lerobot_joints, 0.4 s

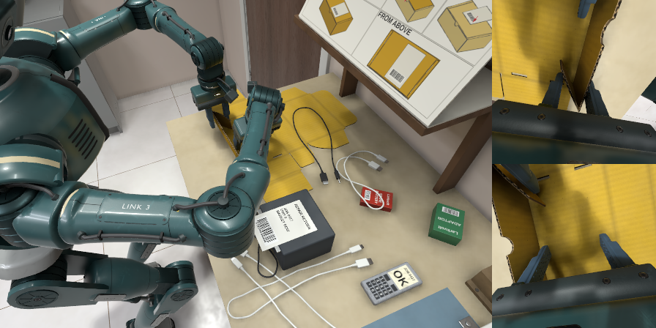R joints 86 30 -90 89 101 -67 -37, 495 -32 18, -2 43 -90, 100 4 0, 80. L joints 94 26 -95 101 94 -87 -12, 434 64 35, 0 0 -100, -100 -5 0, 34. Torso joints 265. Base. Camera 295 -613 624, 19 63 -75, 93 -37 -8
{"right_j1.pos": 85.9, "right_j2.pos": 30.0, "right_j3.pos": -90.4, "right_j4.pos": 88.8, "right_j5.pos": 101.3, "right_j6.pos": -66.8, "right_j7.pos": -37.0, "right_grip.pos": 73, "left_j1.pos": 94.4, "left_j2.pos": 25.9, "left_j3.pos": -94.9, "left_j4.pos": 100.8, "left_j5.pos": 93.5, "left_j6.pos": -86.7, "left_j7.pos": -12.5, "left_grip.pos": 31, "t1.pos": 264.9, "forward.pos": 0.0, "left.pos": 0.0, "turn_left.pos": 0.0}

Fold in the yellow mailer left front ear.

{"right_j1.pos": 85.4, "right_j2.pos": 29.8, "right_j3.pos": -90.9, "right_j4.pos": 88.8, "right_j5.pos": 100.7, "right_j6.pos": -66.2, "right_j7.pos": -37.0, "right_grip.pos": 73, "left_j1.pos": 94.5, "left_j2.pos": 25.5, "left_j3.pos": -94.8, "left_j4.pos": 101.1, "left_j5.pos": 93.6, "left_j6.pos": -86.7, "left_j7.pos": -11.7, "left_grip.pos": 20, "t1.pos": 264.4, "forward.pos": 0.0, "left.pos": 0.0, "turn_left.pos": 0.0}
